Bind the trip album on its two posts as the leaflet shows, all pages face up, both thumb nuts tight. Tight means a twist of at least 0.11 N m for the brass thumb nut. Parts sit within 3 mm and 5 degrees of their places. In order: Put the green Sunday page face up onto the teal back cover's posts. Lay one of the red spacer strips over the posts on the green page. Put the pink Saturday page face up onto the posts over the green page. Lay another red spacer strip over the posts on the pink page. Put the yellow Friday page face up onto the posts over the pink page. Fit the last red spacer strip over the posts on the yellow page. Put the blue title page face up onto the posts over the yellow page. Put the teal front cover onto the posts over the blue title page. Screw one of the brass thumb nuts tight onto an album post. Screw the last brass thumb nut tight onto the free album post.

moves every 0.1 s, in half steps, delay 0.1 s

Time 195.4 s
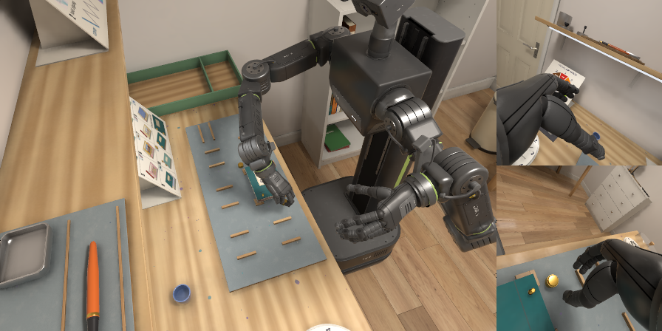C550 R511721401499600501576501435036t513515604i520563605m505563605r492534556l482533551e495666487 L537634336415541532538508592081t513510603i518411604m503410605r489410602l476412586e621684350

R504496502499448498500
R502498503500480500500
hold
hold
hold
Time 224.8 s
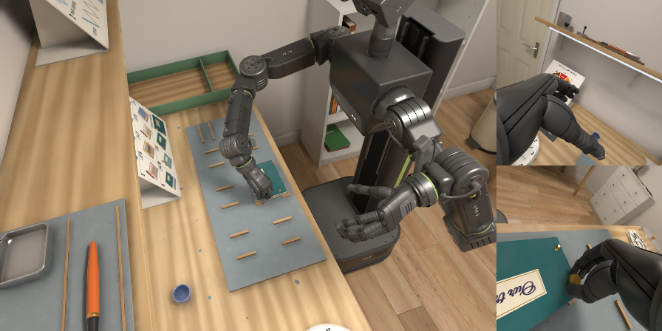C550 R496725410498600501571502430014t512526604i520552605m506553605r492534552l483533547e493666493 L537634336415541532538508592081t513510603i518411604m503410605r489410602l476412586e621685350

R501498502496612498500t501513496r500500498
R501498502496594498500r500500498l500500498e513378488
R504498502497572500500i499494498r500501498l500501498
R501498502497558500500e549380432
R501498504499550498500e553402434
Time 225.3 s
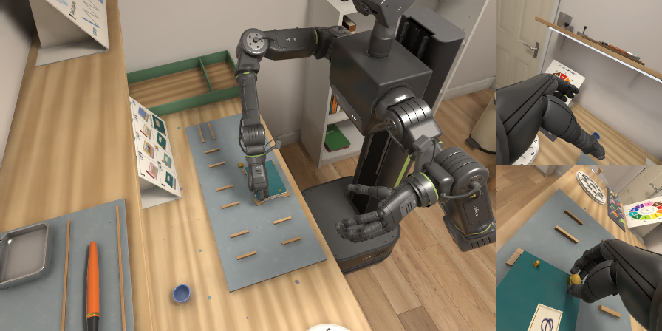C550 R496725410499600500506500400013t512526604i520552605m505552605r492534549l482534544e493644497 L537634336415541532538508592081t513510603i518411604m503410605r489410602l476412586e621685350

R501498504499550498500
R505500504502566499500r500501499l500501499e481538519
R502500503498592501500t501509498i499496499m500495498e458598541
R498496501497614502500t502510498i499495499m500494498e467610519
R497496502497624502500t503511497m500492497r499501499
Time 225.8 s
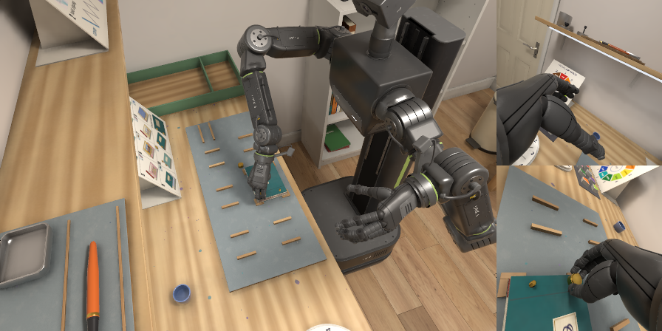C550 R497726410500600501458501409013t511527604i520553605m504553605r492535547l482535543e495639493 L537634336415541532538508592081t513510603i518411604m503410605r489410602l476412586e621684350

R498496501497628502500i499493498
R501498502498628501500t502512496e522560435
R501498502500626500500t501513496m501494497e543516407
R502498503500624500500e568462389
R502496503501596502500e568440403
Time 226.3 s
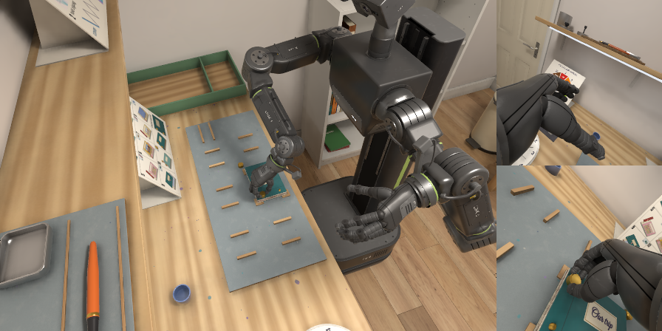C550 R496726410501600500402501480013t512526604i520552605m505552605r491536547l482535542e496653485 L537634336415541532538508592081t513510603i518411604m503410605r489410602l476412586e621685350

R502496503500558503500
R501496504501524502500
Rt502512496i499495498
Rt502508498i499496499m499495499
hold
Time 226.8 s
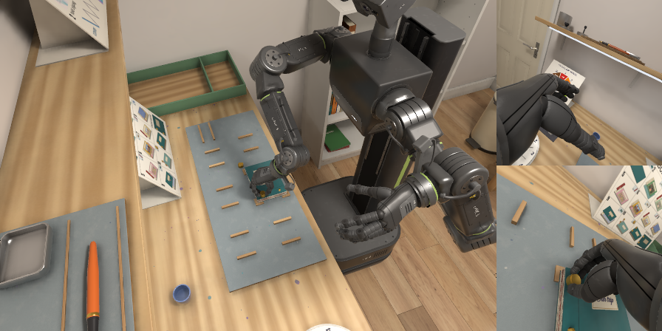C550 R496725410499600500401500513013t512526604i520552605m506553605r491536547l482535542e505646472 L537634336415541532538508592081t513510603i518411604m503410605r489410602l476412586e621684350

R502498503t501506499i499497500m500497499
Rt500502499i500499499m501499499
Rt499500500i500500499m501501500
Rt499499500i500501500m500502500
Rt500498500i500502500
Rt500498500i500502500m500503500
Rt500495500i500505500m500505500r500500501l500500501
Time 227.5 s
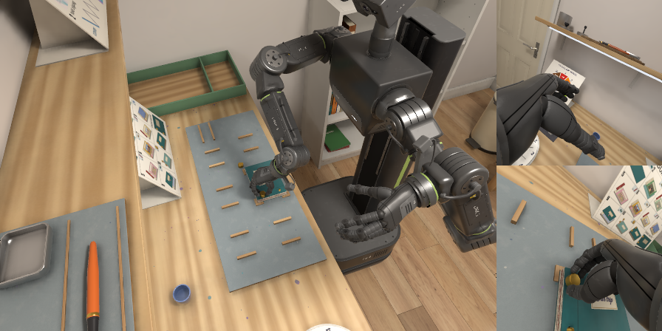C550 R496725410499600500401499514018t512524605i521554605m506555606r491536547l482535542e505646472 L537634336415541532538508592081t513510603i518411604m503410605r489410602l476412586e621684350

Rm500504500r501497503l500498504
Rt501497500i499503500r500498505l500499503
Rr500499503l501499505
R501500502500496500500r500500502
R501500502500482500500r500501503l501499503e489506513
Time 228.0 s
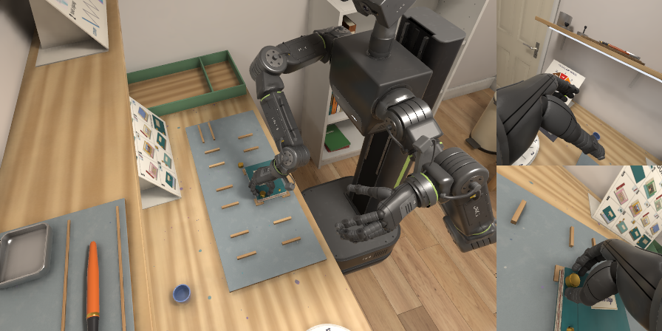C550 R496725410499600500401499513027t513520605i520559605m506559606r491534551l482533547e505646472 L537634335415541532538508592081t513510603i518411604m503410605r489410602l476412586e621684350

R502500503500458500500l500499502e473514534
R502500503500422500500r500501503e451534568
R500500503500392500500r500500502l500500501e437552598
R500498503500374500500
R500498503500366500500r500499501
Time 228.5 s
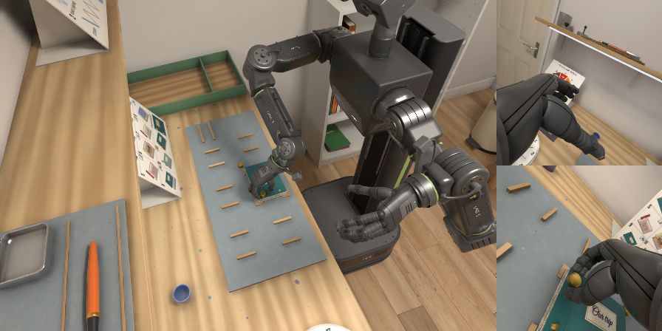C550 R496726410500600501406500465027t513520605i520559605m506559606r492534555l482533550e498650482 L537634335415541532538508592081t513510603i518411604m503410605r489410602l476412586e621685350

R502498503499364498500e469486587
R502498503499366498500e479488570
R501498504499380498500e487492547
R500496503497394500500
R498494501497402500500e493526518
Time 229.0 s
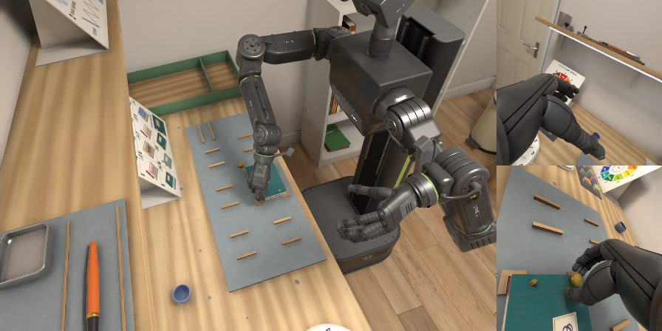C550 R497726410499600502475502403027t513520605i520559605m506559606r492534556l482533550e491650499 L537634336415541532538508592081t513510603i518411604m503410605r489410602l476412586e621685350

R499494498496404498500e491580519
R499496498498400497500e497614512
R500498503498392497500
R501498504498378497500
R504500502499368498500e534548411
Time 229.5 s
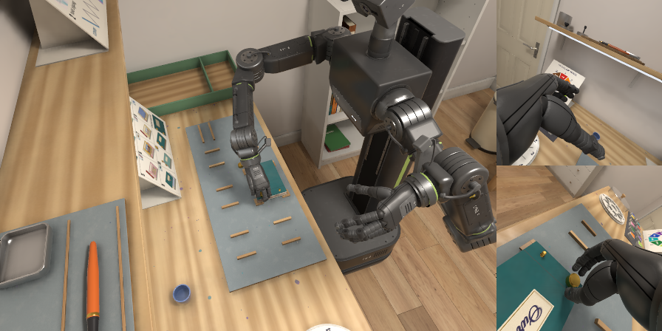C550 R496725410499600501547502412027t513520605i520559605m506559606r492534556l482533550e490664502 L537634336415541532538508592081t513510603i518411604m503410605r489410602l476412586e621685350

R506500501500364497500e549514380
R504498499499392498500e546488390
R503496500499436498500
hold
hold
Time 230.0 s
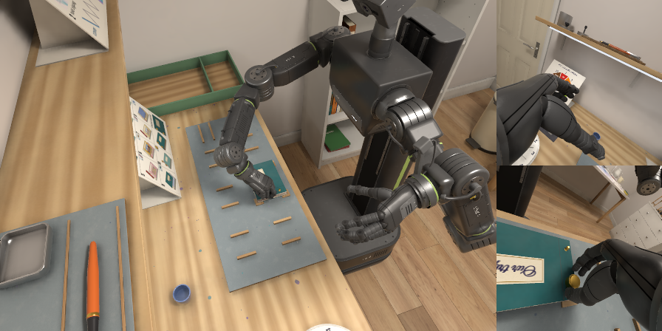C550 R496726410501600500595499469027t513520605i520559605m506559606r492534556l482533550e498669483 L537634335415541532538508592081t513510603i518411604m503410605r489410602l476412586e621685350

hold
hold
Rt500504500i500497500m500496500
Rt500506500i500496500m500494500
R502498503i500495500
